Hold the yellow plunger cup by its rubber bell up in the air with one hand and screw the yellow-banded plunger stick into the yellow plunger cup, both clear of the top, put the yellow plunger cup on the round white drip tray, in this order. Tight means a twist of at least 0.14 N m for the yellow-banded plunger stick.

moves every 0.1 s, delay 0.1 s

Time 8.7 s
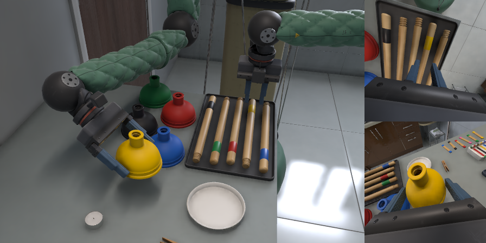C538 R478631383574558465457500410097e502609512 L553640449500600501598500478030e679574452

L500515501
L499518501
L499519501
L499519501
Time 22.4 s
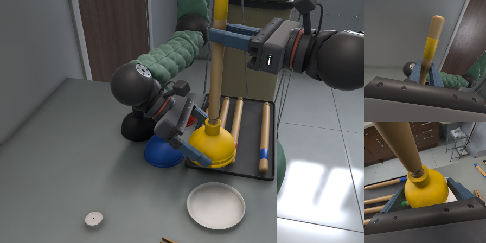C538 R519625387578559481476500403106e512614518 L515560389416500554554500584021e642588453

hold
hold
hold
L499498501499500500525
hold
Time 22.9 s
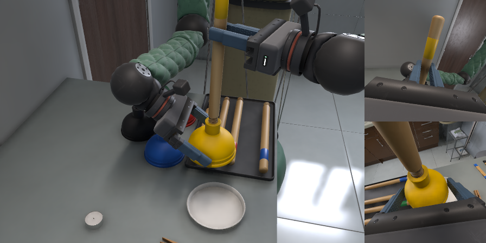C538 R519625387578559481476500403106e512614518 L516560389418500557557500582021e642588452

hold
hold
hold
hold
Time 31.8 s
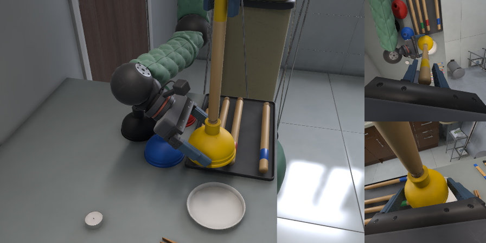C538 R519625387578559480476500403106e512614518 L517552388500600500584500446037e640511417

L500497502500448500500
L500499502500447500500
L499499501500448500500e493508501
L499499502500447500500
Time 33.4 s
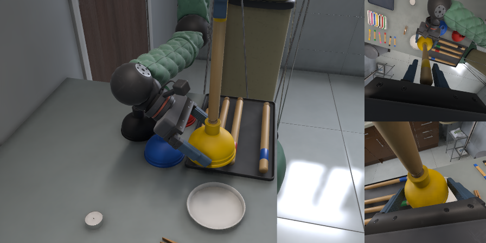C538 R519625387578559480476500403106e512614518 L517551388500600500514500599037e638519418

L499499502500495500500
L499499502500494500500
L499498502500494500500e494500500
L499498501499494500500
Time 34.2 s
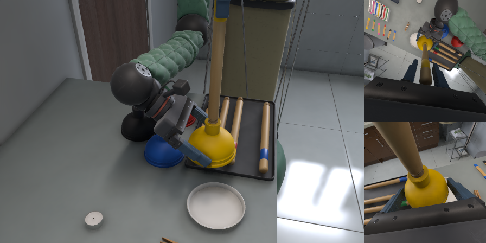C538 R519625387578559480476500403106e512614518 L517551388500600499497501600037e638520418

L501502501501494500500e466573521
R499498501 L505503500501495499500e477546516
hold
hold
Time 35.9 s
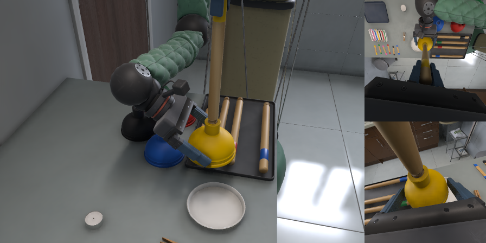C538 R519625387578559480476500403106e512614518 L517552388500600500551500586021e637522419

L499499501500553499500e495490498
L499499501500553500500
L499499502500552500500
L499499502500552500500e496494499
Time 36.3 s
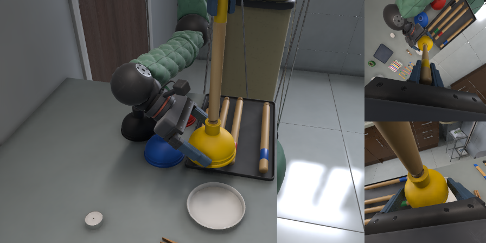C538 R519625387578559481476500403106e512614518 L517552388500600500597500524021e638518418

L499499502500553500500
L499498502500554500500
L499499502500553500500
L499499502500552501500e497495499
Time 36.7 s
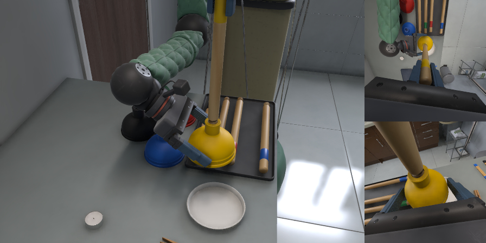C538 R519625387578559480476500403106e512614518 L517552388501600500585499448021e639515418

L499499502500553501500
L499498502500552501500
L499499502500553501500
L499499502501553501500e495496499
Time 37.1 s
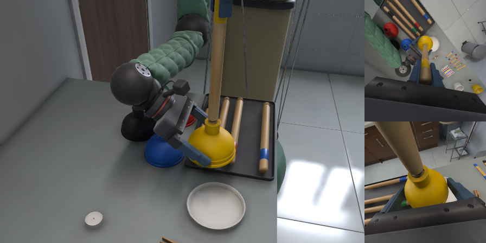C538 R519625387578559480476500403106e512614518 L518552388501600499515499401021e639512417

L499499502501552501500
L499498502501553501500
L499499502501553500500
L499499502501552500500e495499500
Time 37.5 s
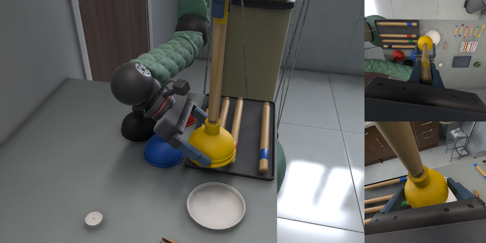C538 R519625387578559481476500403106e512614518 L517552388500600499441500420021e640509417

L499499502501553500500
L499499503501553500500
L499499503501552500500e494498499
L499498502501552500500
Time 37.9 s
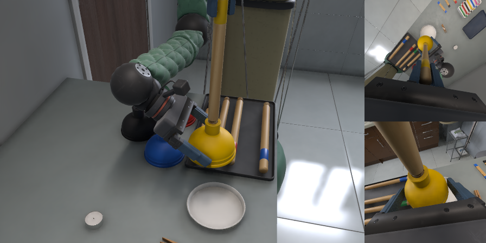C538 R519625387578559481476500403106e512613518 L517552388501600499403500476021e640508417

L500498501501553500500
L500498502501553500500e495501500
L500499502501553500500
L499499502501552500500e494500500
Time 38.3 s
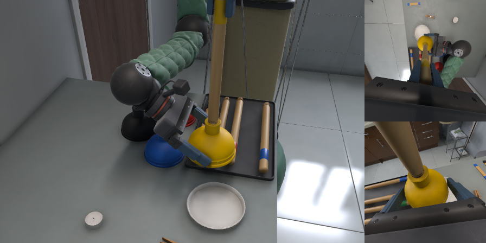C538 R519625387578559481476500403106e512614518 L517552388500600499415501552021e640506417

L499499502501539500500
L499498502501518500500
hold
hold
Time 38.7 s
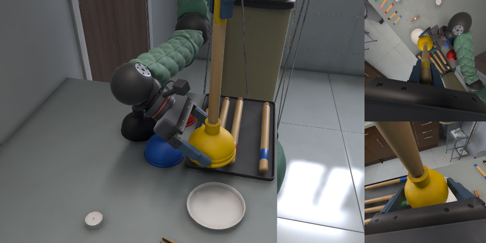C538 R519625387578559481476500403106e512613518 L517553388500600499454501589021e640505417

L499498502501500500516
hold
hold
hold
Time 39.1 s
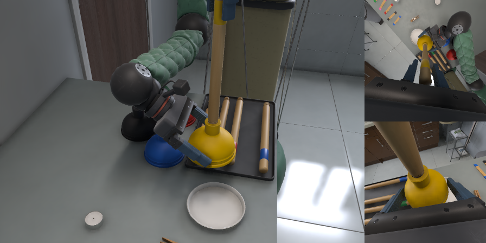C538 R519625387578559481476500403106e512613518 L517553388500600500454500589037e640505417

hold
L500499502500486500500
L500499502500465500500e495505500
L500499502500451500500
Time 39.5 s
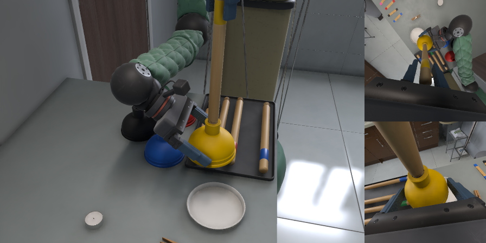C538 R519625387578559480476500403106e512613519 L517553388500600500441500581037e640506417

L499498501500448500500
L499498502500448500500e494506500
L499498502500447500500
L499497502500447499500
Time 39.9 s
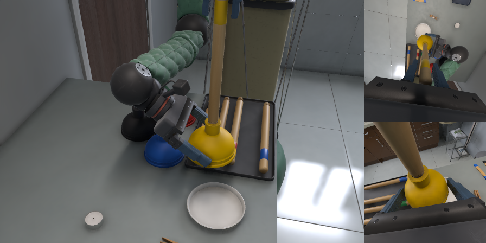C538 R519625387578559480476500403106e512614518 L517553388500600500402499517037e640507417

L499498502500447499500e492505500
L499499501499447500500
L499499501499447500500
L500499502500448500500e493506500
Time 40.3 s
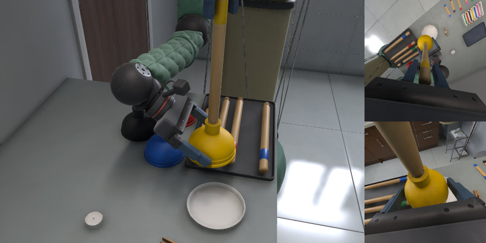C538 R519625387578559480476500403106e512614518 L517553388500600500418500443037e640508417

L500498502500447500500
L499498502500448500500
L499499502500448500500
L499499501500448500500e494508501
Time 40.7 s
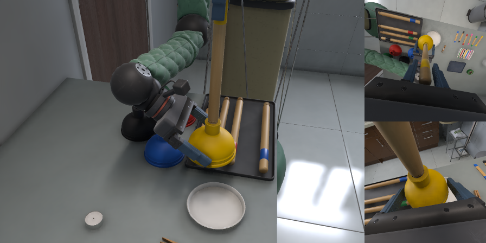C538 R519625387578559480476500403106e512614518 L517553388500600500493500400037e640512417

L499498501500447500500
L499498502500447500500
L499499503500447500500e492507500
L499499502500448500500
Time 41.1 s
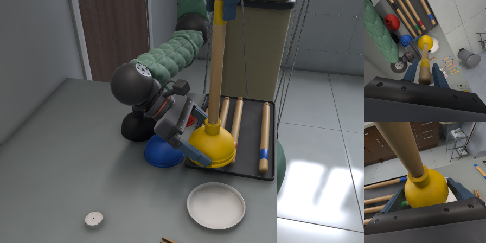C538 R519625387578559480476500403106e512613518 L517553388500600500558500419037e639514418

L500498501500447500500
L500499502500447500500
L499498502500447500500e492509501
L499498502500448500500
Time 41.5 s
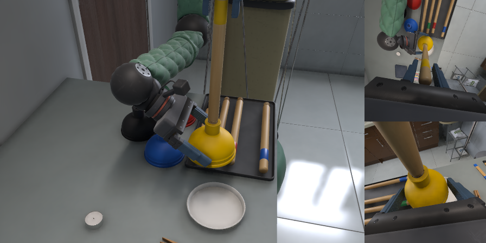C538 R519625387578559480476500403106e512614518 L517553388500600500599500484037e639517418

L499498502500448500500
L500499502500447500500e492509501
L500499501499447500500
L500498501499446500500
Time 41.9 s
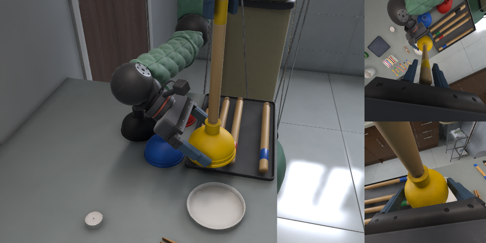C538 R519625387578559480476500403106e512614518 L517553388500600500581500558037e638520418

L499499502500448500500
L499499502500459500500e492507501
L499498502500476500500
L500498502500487500500
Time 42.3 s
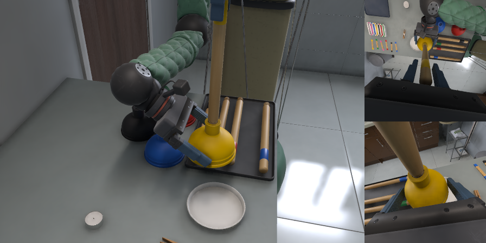C538 R519625387578559481476500403106e512614518 L517553388500600500528500596037e637524419

L500499502500490500500
L500499502500491500500
L499498502500491500500
L499498501499491500500
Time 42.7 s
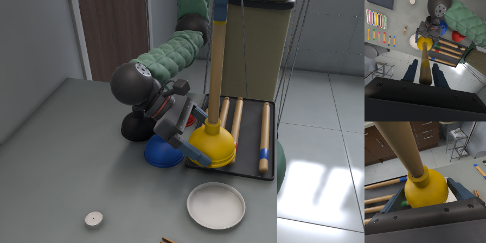C538 R519625387578559480476500403106e512614518 L517553388500600500511500599037e637525419

L499498501499491500500
L499498502500491500500
L498498503500491500500e488512502
L497498503500491500500e476544511
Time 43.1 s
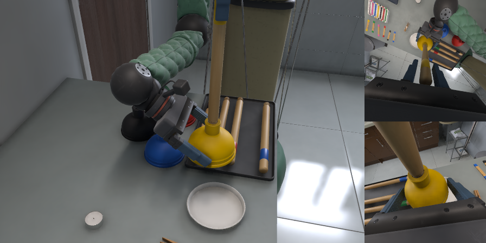C538 R519625387578559480476500403106e512614518 L517553388500600500499500600037e636525419

L500499502500492500500e472557516
hold
hold
hold
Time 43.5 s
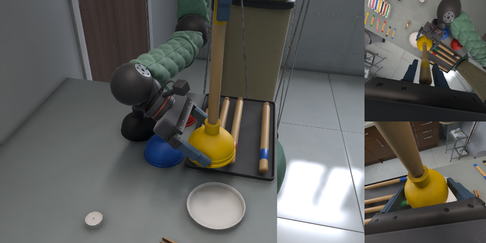C538 R519625387578559481476500403106e512614518 L517553388500600500490500600037e630542424

L500499502
hold
L500499501500500499463
hold
L499498502500500500500
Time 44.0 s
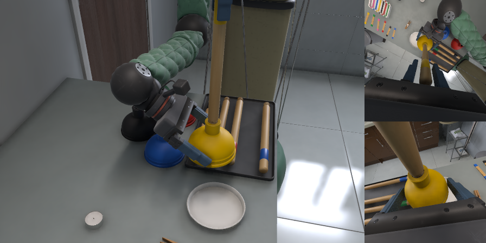C538 R519625387578559480476500403106e512614518 L517553388500600500490500600037e630541424

L499498502
hold
hold
L500498502500502500500
L499498502500520500500e507474492
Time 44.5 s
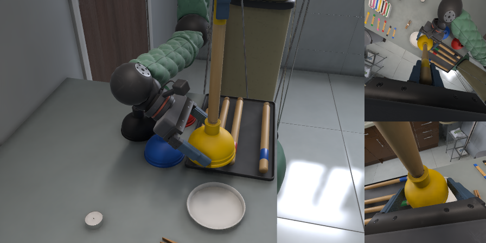C538 R519625387578559481476500403106e512614518 L517553388501600500490500600021e630541424

L499498502500540500500e518444484
L501498501501550500500e515449487
L502498501501553500500
L500498501500554500500
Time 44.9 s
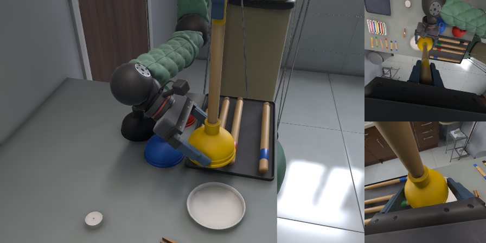C538 R519625387578559480476500403106e512614518 L517553388500600500537500593021e636525419

R499499501 L499499501500554500500e497490498
L499499501500552500500
L499498502500554500500
L500498502500552500500
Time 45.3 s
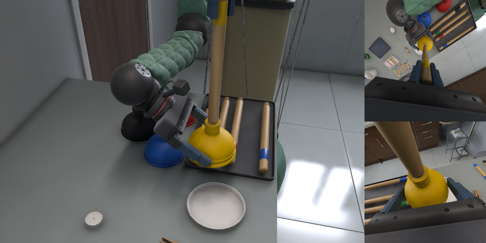C538 R519625387578559480476500403106e512614518 L517553388500600500596500528021e638519418

L500498502500552500500e496491498
L500498502500553500500
L499498502500552500500
R500498501 L499498502500553500500
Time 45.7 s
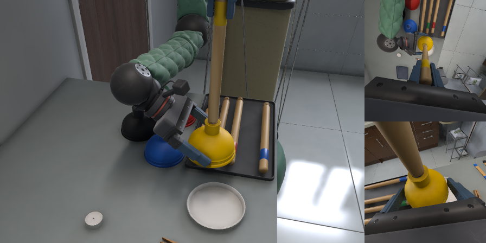C538 R519625387578559480476500403106e512614518 L517553388500600500592500462021e639516418

L499498502500553500500e495495499
L499498502500553500500
L499498502500553500500
L499499502501553501500e495496499
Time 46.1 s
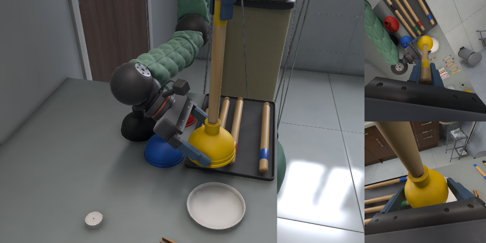C538 R519625387578559480476500403106e512614518 L517553388501600499538499408021e639514418

L499498502501552501500
L499498502501553501500
L499498502501554500500
L499499502501553500500e494496499
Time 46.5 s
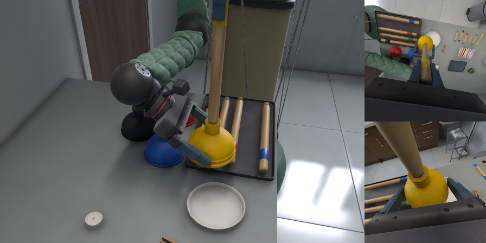C538 R519625387578559480476500403106e512614518 L517553388500600499461499408021e640511417

L499498502501552500500
L499498502501552500500
L499498503501552500500
L499499503501553500500e496499500
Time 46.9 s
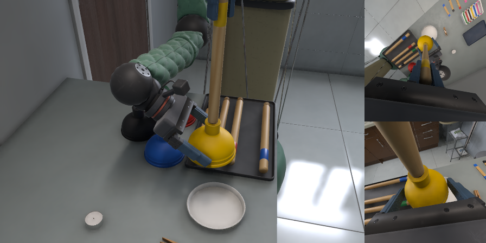C538 R519625387578559481476500403106e512614518 L517554388500600499407500462021e640509417

L500499502501553500500
L500498502501552500500
L499498502501554500500e495500500
L499498502501553500500
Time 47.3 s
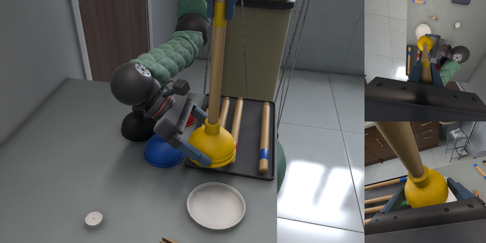C538 R519625387578559480476500403106e512614518 L517554388500600499408501539021e640507417

L499498502501551500500
L499499502501533500500
L500498502501513500500
hold
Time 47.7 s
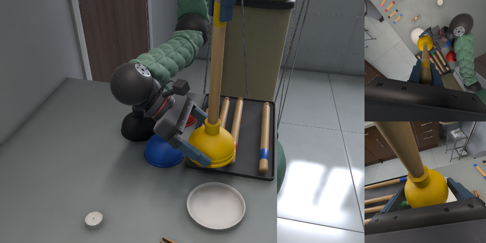C538 R519625387578559480476500403106e512613518 L517554388500600499454501589021e640506417

hold
L499498502501499500516
hold
hold
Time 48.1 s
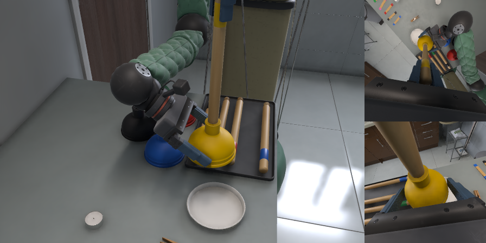C538 R519625387578559481476500403106e512613518 L517554388500600499454501589021e640506417

hold
L500499502500498500500
L500498502500480500500e495502500
L499498502500459500500
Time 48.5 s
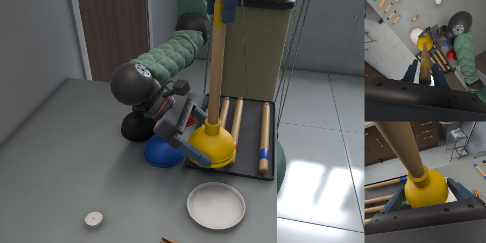C538 R519625387578559480476500403106e512613518 L517554388500600500453500588037e640506417

L499498502500448500500e494506500
L499499502500445500500
L499498501500445500500e493506500
L499498501500446500500
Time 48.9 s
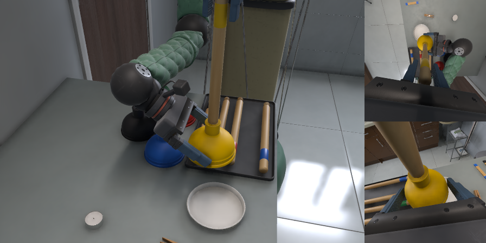C538 R519625387578559480476500403106e512614518 L517554388500600500404500528037e640508417

L499498502500445500500
L499499502500445500500e493507500
L500499502500445500500
L500498502500446500500
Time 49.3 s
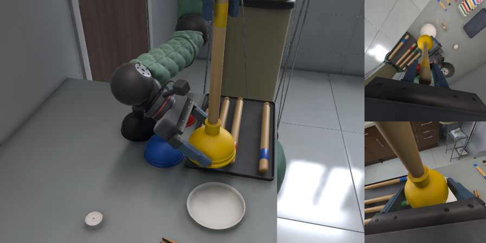C538 R519625387578559480476500403106e512614518 L517554388500600500409500458037e640509417

L499499502500446500500
L499499502500447500500e492506500
L499499501500465499500
hold
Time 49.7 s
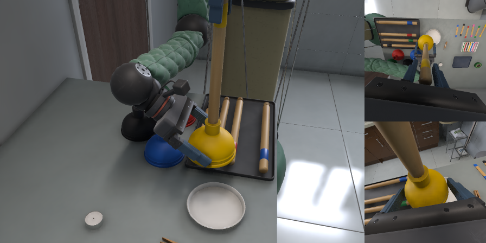C538 R519625387578559480476500403106e512614518 L517554388499600500467500406037e640512417

L499498502500498500500
hold
hold
L500498502500500500463
hold
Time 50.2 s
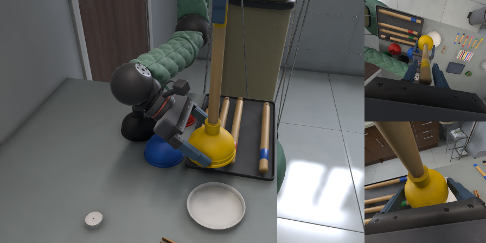C538 R519625387578559480476500403106e512614518 L517554388500600500478500402037e640512417

hold
L499499502
L499499502500503500500
L499499502500519500500
